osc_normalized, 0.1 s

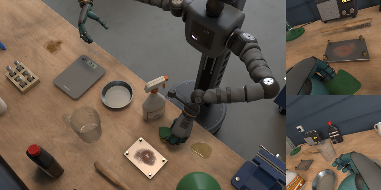R 458 -323 228, -4 86 -50, 100 3 -2, 80, tips 15 -1 124, 21 95 125, 4 94 125, -12 95 122, -28 96 107. L 537 184 36, 14 -28 -95, -90 -44 0, 39, tips 15 -17 125, 21 -72 126, 4 -69 126, -13 -66 122, -28 -65 109. Camera 957 468 1232, -35 -37 -86, -69 72 -3

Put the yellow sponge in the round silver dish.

[0.000, 0.000, 0.000, 0.000, 0.000, 0.000, -0.68, 0.000, 0.000, 0.000, 0.000, 0.000, 0.000, 0.000, 0.000, 0.000, 0.000, 0.000, 0.000, 0.000, 0.000, 0.000, -0.017, 0.032, 0.038, 0.068, 0.018, -0.076, 0.50, 0.000, 0.000, 0.000, 0.000, 0.000, 0.000, 0.000, 0.000, 0.000, 0.000, 0.000, 0.000, 0.000, 0.000, 0.000]
